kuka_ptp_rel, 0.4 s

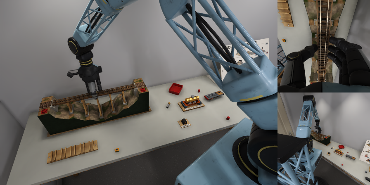R joints -19 43 0 87 0 50 37, 774 240 184, 0 0 -100, 94 -33 0, 32, tips 0 -31 176, 30 24 177, 0 24 177, -30 24 178. Torso joints 608. Camera 81 401 731, 64 -42 -65, -57 -82 -4

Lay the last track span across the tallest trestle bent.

GRIP(32.9)
SET_thumb({thumb_x 0.0, thumb_y -8.3, thumb_z 2.5})
SET_index({index_x 0.0, index_y 4.5, index_z 0.8})
SET_middle({middle_x 0.0, middle_y 5.7, middle_z 1.5})
SET_ring({ring_x 0.0, ring_y 5.0, ring_z 1.1})
